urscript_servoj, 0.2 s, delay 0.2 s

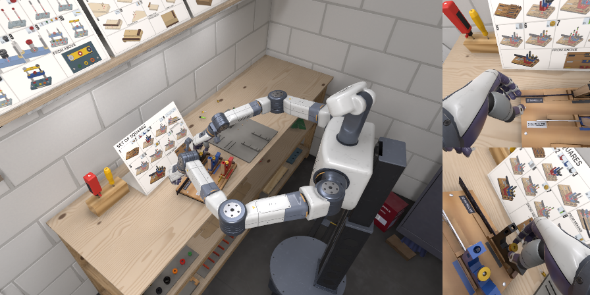R joints 79 24 -86 73 62 -54 33, 697 -63 91, 0 0 -100, 92 39 0, 7, tips 15 31 124, 15 63 125, 6 43 74, -10 40 66, -22 39 59. L joints 86 36 -87 76 76 -62 67, 690 153 148, -13 -40 -91, -94 -25 24, 18, tips 15 -31 124, 21 -64 125, 4 -63 125, -12 -64 122, -27 -66 110. Torso joints 728. Base. Camera 172 970 1253, 26 -67 -70, -93 -36 -1
servoj([1.3798, 0.4176, -1.5039, 1.2750, 1.0744, -0.9453, 0.5763]) # right
rq_move(237) # right
set_thumb([0.015, 0.031, 0.124]) # right
set_index([0.015, 0.063, 0.125]) # right
set_middle([0.006, 0.043, 0.074]) # right
set_ring([-0.010, 0.040, 0.066]) # right
set_little([-0.022, 0.039, 0.059]) # right
servoj([1.5003, 0.6308, -1.5251, 1.3350, 1.3218, -1.0838, 1.1723]) # left
rq_move(207) # left
set_thumb([0.015, -0.031, 0.124]) # left
set_index([0.021, -0.064, 0.125]) # left
set_middle([0.004, -0.063, 0.125]) # left
set_ring([-0.012, -0.064, 0.122]) # left
set_little([-0.027, -0.066, 0.110]) # left
set_torso([0.728])
set_base([0.000, 0.000, 0.0000])

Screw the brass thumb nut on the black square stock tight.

servoj([1.3900, 0.2071, -1.5241, 1.1717, 0.7575, -1.4577, 1.5194]) # right
rq_move(255) # right
set_thumb([0.016, 0.039, 0.122]) # right
set_index([0.016, 0.055, 0.123]) # right
set_middle([0.006, 0.043, 0.069]) # right
set_ring([-0.010, 0.040, 0.060]) # right
set_little([-0.020, 0.040, 0.055]) # right
servoj([1.4999, 0.6313, -1.5247, 1.3335, 1.3228, -1.0831, 1.1703]) # left
rq_move(206) # left
set_base([0.000, 0.000, 0.0001])
